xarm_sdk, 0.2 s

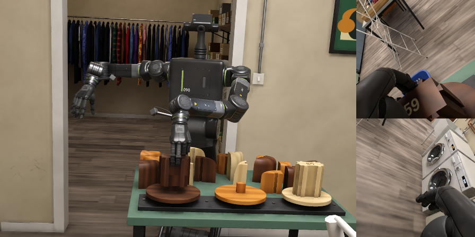R 425 -420 261, 0 0 -100, 100 1 0, 96, tips 15 -12 123, 21 106 124, 4 106 125, -13 107 122, -28 104 102. L 664 90 175, -1 1 -100, -94 -33 0, 44, tips 15 -15 124, 24 -74 125, 6 -74 125, -10 -43 55, -22 -42 51. Base. Camera 2021 497 623, -94 -28 -20, -29 95 5
right.set_servo_cartesian([424.9, -419.7, 261.4, -180.0, 0.1, 90.4])
right.set_gripper_position(850)
right.move_thumb(15.0, -12.1, 123.0)
right.move_index(21.1, 105.7, 124.2)
right.move_middle(4.0, 106.4, 125.3)
right.move_ring(-12.5, 106.8, 121.6)
right.move_little(-28.2, 104.4, 102.2)
left.set_servo_cartesian([663.6, 90.3, 174.7, 179.8, 0.5, -70.5])
left.set_gripper_position(390)
left.move_thumb(15.4, -15.0, 124.4)
left.move_index(24.0, -74.0, 125.4)
left.move_middle(6.2, -74.1, 125.0)
left.move_ring(-10.2, -43.4, 55.4)
left.move_little(-22.1, -41.6, 50.5)
base.move(0.0, 0.0, 0.0)

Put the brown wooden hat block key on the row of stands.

right.set_servo_cartesian([424.7, -419.7, 261.6, -180.0, 0.1, 90.4])
right.move_thumb(14.9, -12.0, 123.1)
right.move_index(21.1, 105.6, 124.3)
right.move_middle(3.9, 106.3, 125.3)
right.move_ring(-12.6, 106.7, 121.6)
right.move_little(-28.2, 104.3, 102.2)
left.set_servo_cartesian([663.5, 89.8, 176.5, 179.8, 0.5, -70.5])
left.set_gripper_position(258)
left.move_thumb(21.2, -59.0, 108.4)
left.move_index(20.5, -50.9, 118.5)
left.move_middle(5.4, -53.0, 117.5)
left.move_ring(-10.3, -43.7, 55.3)
left.move_little(-21.8, -41.6, 50.5)
base.move(-0.2, -0.1, 0.0)
